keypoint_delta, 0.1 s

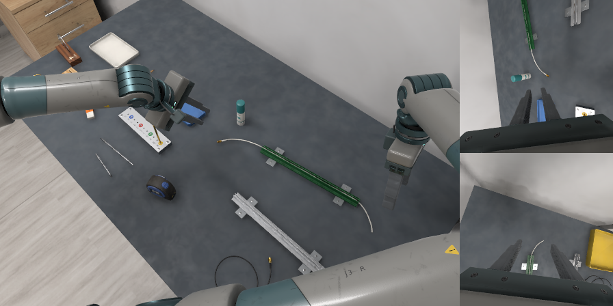R 353 719 328, 9 95 -29, -61 -17 -77, 76. L -104 720 561, 41 84 36, -51 53 -67, 26. Camera 848, -3 85 52, 100 4 0

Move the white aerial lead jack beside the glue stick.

done
